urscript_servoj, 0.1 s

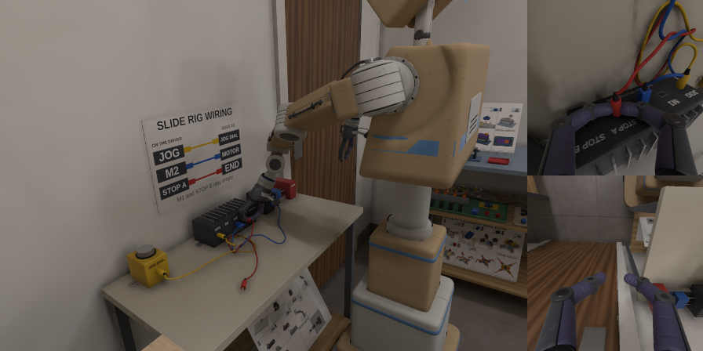R joints 100 50 -112 123 -70 -14 71, 359 -311 162, 20 0 -98, 0 100 0, 26, tips 0 -21 146, 0 21 146. L joints 73 -12 -123 37 -68 -16 54, 498 186 33, 31 39 -87, -1 91 41, 7, tips 0 14 129, 0 -10 130. Torso joints 622. Base. Camera -212 934 550, 60 -73 -32, -78 -62 -6
servoj([1.7387, 0.8782, -1.9557, 2.1482, -1.2304, -0.2438, 1.2338]) # right
rq_move(203) # right
set_thumb([0.000, -0.021, 0.146]) # right
set_index([0.000, 0.021, 0.146]) # right
servoj([1.2816, -0.2168, -2.1494, 0.6421, -1.1881, -0.2867, 0.9484]) # left
rq_move(240) # left
set_thumb([0.000, 0.014, 0.129]) # left
set_index([0.000, -0.010, 0.130]) # left
set_torso([0.622])
set_base([0.000, 0.000, 0.0000])

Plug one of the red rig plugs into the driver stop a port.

servoj([1.7376, 0.8765, -1.9557, 2.1427, -1.2289, -0.2423, 1.2297]) # right
servoj([1.2604, -0.2570, -2.1737, 0.5172, -1.1609, -0.2421, 0.8802]) # left
rq_move(255) # left
set_thumb([0.000, 0.000, 0.122]) # left
set_index([0.000, 0.011, 0.115]) # left
set_base([0.000, 0.000, -0.0001])
